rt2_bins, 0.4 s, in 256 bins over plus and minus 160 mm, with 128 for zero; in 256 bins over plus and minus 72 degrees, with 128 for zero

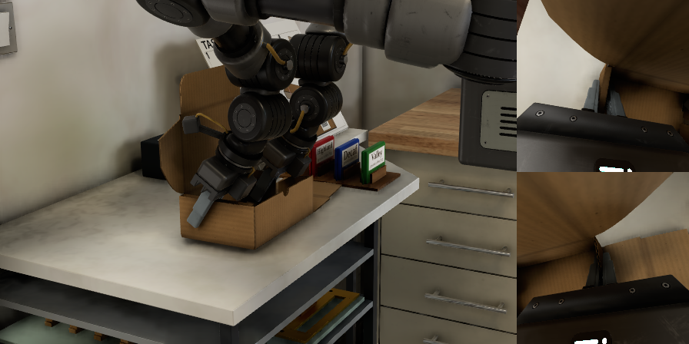R 581 -62 934, 55 3 -84, 4 -100 -1, 3. L 562 144 955, 55 3 -83, 7 -100 0, 14. Camera -227 1183 1403, 52 -81 -28, -84 -54 -3

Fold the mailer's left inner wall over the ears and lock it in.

0 128 128 138 128 128 128 175 128 129 128 128 128 128 228
